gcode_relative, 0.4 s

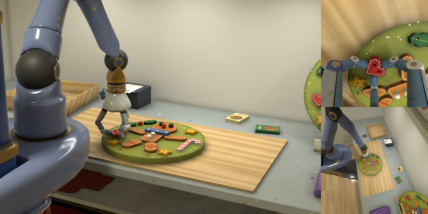R 402 -37 35, 0 0 -100, 52 -85 0, 34, tips 0 -25 132, 22 12 132, -21 12 133. Base. Camera -1009 -859 650, 86 41 -30, 43 -90 2

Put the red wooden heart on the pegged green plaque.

G91 G1 X0.0 Y0.1 Z-6.6 A0.0 B0.0 C0.0 S31.1
